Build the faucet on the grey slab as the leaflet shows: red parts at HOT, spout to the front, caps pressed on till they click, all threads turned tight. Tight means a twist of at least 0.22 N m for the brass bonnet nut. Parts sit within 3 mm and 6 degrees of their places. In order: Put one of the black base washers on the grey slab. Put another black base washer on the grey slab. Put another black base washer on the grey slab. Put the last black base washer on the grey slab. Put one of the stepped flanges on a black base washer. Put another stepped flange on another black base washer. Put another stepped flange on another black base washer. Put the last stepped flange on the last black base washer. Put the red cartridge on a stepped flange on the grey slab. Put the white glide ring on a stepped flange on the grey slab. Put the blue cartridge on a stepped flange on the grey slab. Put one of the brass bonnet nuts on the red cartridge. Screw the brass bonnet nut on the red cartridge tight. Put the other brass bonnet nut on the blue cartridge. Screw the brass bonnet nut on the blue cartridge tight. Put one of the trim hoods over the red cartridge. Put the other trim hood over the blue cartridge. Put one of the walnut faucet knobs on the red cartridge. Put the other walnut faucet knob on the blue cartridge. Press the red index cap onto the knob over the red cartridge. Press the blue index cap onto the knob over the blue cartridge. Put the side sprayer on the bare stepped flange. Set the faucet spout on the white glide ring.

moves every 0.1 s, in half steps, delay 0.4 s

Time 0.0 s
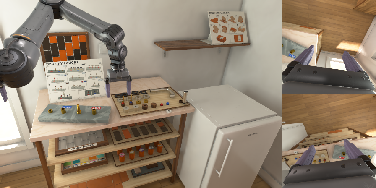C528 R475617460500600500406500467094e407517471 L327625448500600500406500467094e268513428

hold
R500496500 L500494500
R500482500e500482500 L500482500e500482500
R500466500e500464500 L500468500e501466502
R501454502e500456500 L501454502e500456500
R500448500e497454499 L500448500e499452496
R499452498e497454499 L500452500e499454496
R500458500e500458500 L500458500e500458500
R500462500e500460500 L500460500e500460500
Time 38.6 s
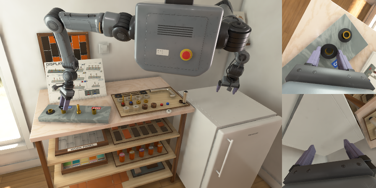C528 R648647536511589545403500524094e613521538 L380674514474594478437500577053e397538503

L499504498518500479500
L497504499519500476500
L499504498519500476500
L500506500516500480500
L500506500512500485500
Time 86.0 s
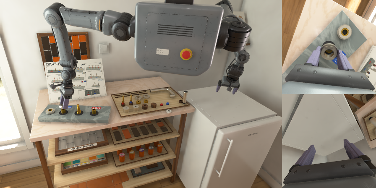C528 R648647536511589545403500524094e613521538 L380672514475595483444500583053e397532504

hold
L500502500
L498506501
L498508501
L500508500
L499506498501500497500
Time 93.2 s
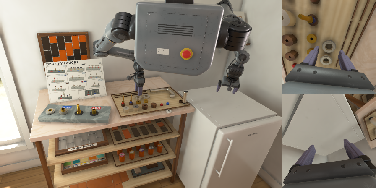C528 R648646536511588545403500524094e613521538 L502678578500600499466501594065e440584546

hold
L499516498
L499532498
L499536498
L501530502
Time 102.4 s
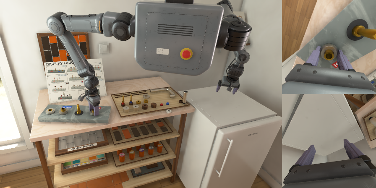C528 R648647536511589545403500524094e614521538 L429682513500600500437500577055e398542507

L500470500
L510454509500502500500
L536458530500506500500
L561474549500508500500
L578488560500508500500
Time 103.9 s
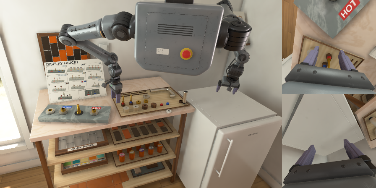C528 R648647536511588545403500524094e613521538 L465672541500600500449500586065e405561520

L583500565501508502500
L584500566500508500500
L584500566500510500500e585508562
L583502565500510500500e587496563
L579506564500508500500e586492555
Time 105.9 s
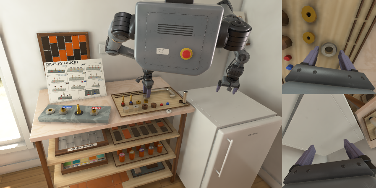C528 R648647536511589545403500524094e614521538 L519685584500600500467500594065e458583555

L500500500500500500460
L500500500500500500490
L500500500500500500490
L500500500500500500490
hold
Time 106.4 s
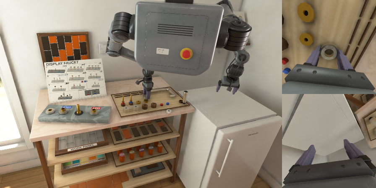C528 R648647536511589545403500524094e614521538 L519688583500600500467500594055e460585555

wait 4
L497476499
L495448498500498500500
L485424494500496500500
L474412486500496500500e452458508
L461412477500496500500e444438510
L447422469498494501500e439426508
L433444459498494501500e428428495
L419466449498496501500e421450474
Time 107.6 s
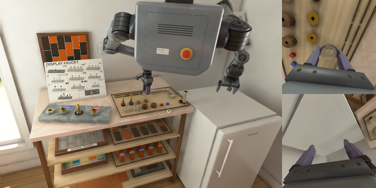C528 R648647536511588545403500524094e614521538 L516675582500600500465500594055e455581555

L414484445498494501500e415470455
L411494444500494500500e418476446
L412496446500494500500
L412496446
L412498446500496500500
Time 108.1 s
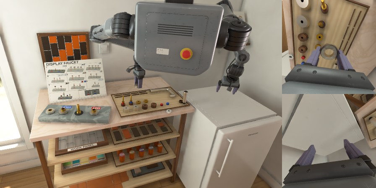C528 R648647536511588545403500524094e614521538 L501660573500600500461500592055e436564554

L412498446500494500500
L410498446498494501500
L410498448500494500500
L412498446500494500500
L411498444500496500500
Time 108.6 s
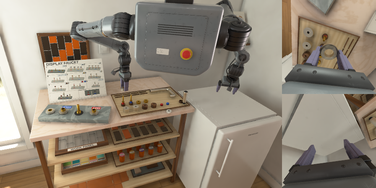C528 R648647536511589545403500524094e614521538 L474658556500600500456500590055e414557536

L412496446500496500500
L412496447500494500500
L412498446500494500500
L412498446500494500500
L410496446500494500500
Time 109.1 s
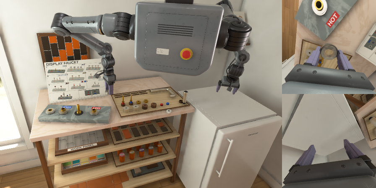C528 R648647536511589545403500524094e614521538 L449658541500600500451500587055e399545512

L412498447500494500500
L420502451500496500500
L433506457500496500500e504476467
L457518474e500498487
L482528489
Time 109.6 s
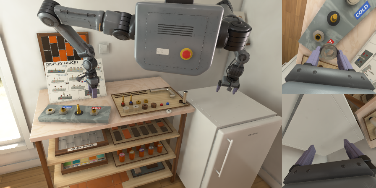C528 R648647536511589545403500524094e614521538 L424657526500600500447500585055e396529491

L497520499
hold
hold
hold
L489502491
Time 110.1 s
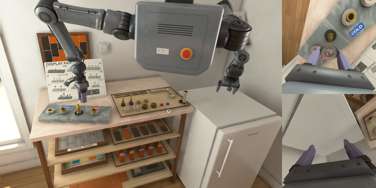C528 R648647536511588545403500524094e614521538 L411662518500600500445500583055e396525485

L475506483
L470508481
L475510483
L481518487
L489526493
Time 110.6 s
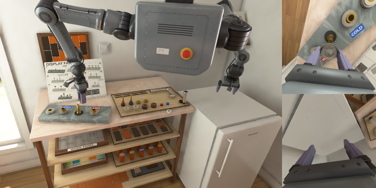C528 R648647536511588545403500524094e614521538 L410662517500600500445500583055e396525486

L497532497
L500534500
L500532500
L500532500
L500530500
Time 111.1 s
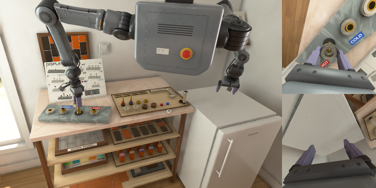C528 R648647536511589545403500524094e614521538 L404667514500600500445500583055e396527487

L500526500
L500514500
hold
hold
hold
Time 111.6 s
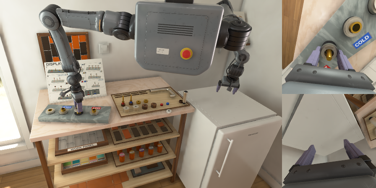C528 R648647536511588545403500524094e614521538 L404677513500600500445500583055e396533494

L500500500
L500504500
L500508500
L500510500
L500510500
L500508500
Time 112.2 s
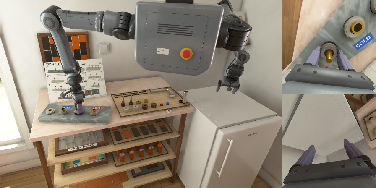C528 R648647536511588545403500524094e614521538 L404678514500600500445500583055e396535496

L500508500
L500508500
L500508500
hold
L500500500
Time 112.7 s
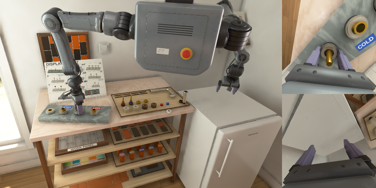C528 R648647536511589545403500524094e614521538 L405681513500600500445500583055e396537498

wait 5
L500500500500500500510
hold
hold
hold
L500494500
L500472500
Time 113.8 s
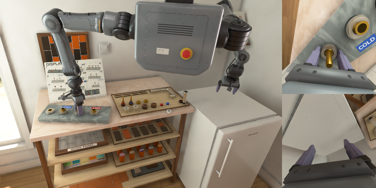C528 R648647536511588545403500524094e614521538 L405682513500600500445500583055e396538499

L500446500
L503420503500502500500
L516412509500506500465
L546436524500508500500
L579468541500508500500
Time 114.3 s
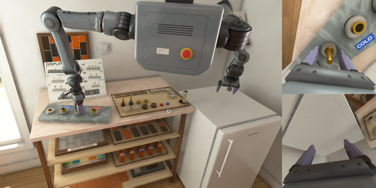C528 R648647536511588545403500524094e614521538 L405679513500600500445500583065e396536497

L595486550499510498500
L596492552499510498500
L595496550500508500500
L595498550500508500500
L595496550500510500500
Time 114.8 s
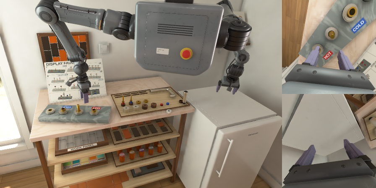C528 R648647535511589545403500524094e614521538 L414661519500600500449500586060e396525488

L595496550500510500500
L595496550500508500500
L595496550500508500500
L595496550500510500500
L590502547500510500500e549550589
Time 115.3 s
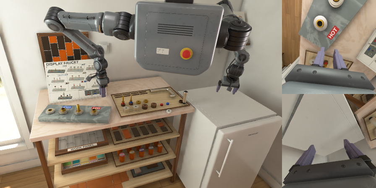C528 R648647536511588545403500524094e614521538 L444659534500600500458500591030e397537502

L574516538500506500500
L552530529500504500500
L525540512
L507538502
L497522499
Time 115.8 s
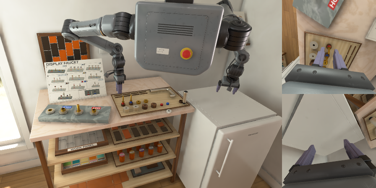C528 R648647536511588545403500524094e613521538 L470659547500600500466500594030e406553525

hold
hold
hold
L501524502
L501548502
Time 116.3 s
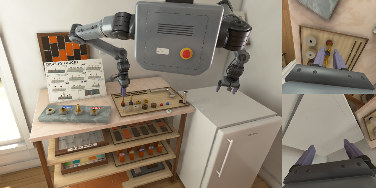C528 R648647536511589545403500524094e614521538 L475667550500600500467500594030e413560533

L500550500
L500542500500500500470
L500524500
L502508499
hold
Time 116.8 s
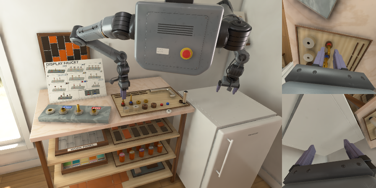C528 R648647536511588545403500524094e614521538 L475674550500600500467500594030e414563534

L498500501
hold
hold
hold
hold
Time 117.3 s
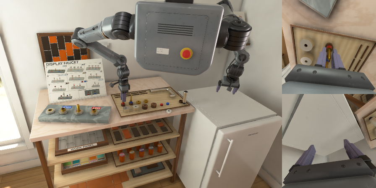C528 R648647536511588545403500524094e614521538 L475679550500600500467500594013e415566534

L500478500
L497454499500498500500
L489434493500488500500
L476424481500478500500
L457434466500472500500
L440454453498470501500
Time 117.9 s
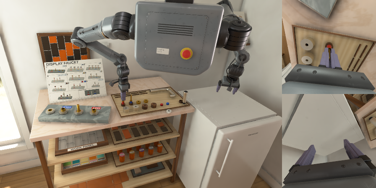C528 R648647536511589545403500524094e614521538 L475675550500600500467500594008e415565534

L430472444498470501500
L426484443500470500500
L423490442500470500500
L423494442500470500500
L425496441500472500500e482440417
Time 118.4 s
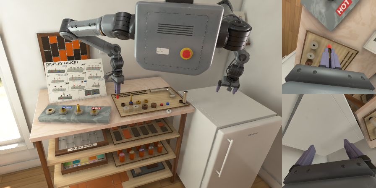C528 R648647536511589545403500524094e614521538 L463659542500600500446500584008e404552523

L428496442500472500500
L434498449500474500500
L443504456500478500500
L466518474500488500500
L488526489
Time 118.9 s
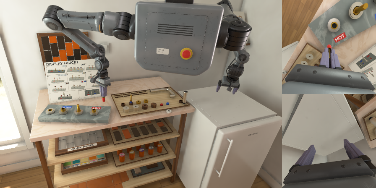C528 R648647536511589545403500524094e614521538 L442657525500600500424500565008e396535500

L500518500
L500506500
hold
L500500500
L499500498
